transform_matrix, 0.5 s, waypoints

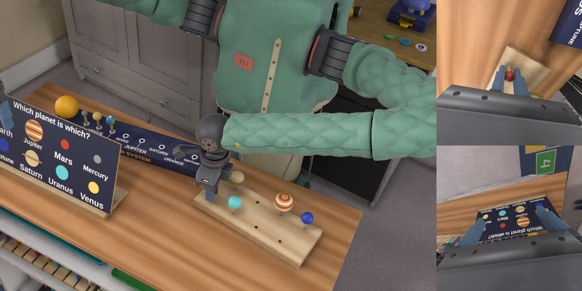R 816 -351 304, 0 0 -100, 0 -100 0, 110. L 576 73 54, 0 0 -100, -99 -12 0, 18. Camera 1276 412 985, -65 -31 -70, -47 88 5
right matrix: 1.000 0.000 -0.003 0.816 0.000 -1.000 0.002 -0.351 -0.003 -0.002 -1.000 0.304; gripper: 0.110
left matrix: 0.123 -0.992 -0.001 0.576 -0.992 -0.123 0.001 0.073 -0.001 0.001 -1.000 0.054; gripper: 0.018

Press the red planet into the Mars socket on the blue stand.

right matrix: 1.000 0.000 -0.002 0.816 0.000 -1.000 0.002 -0.350 -0.002 -0.002 -1.000 0.304
left matrix: 0.123 -0.992 -0.001 0.575 -0.992 -0.123 0.001 0.066 -0.001 0.001 -1.000 0.087; gripper: 0.000
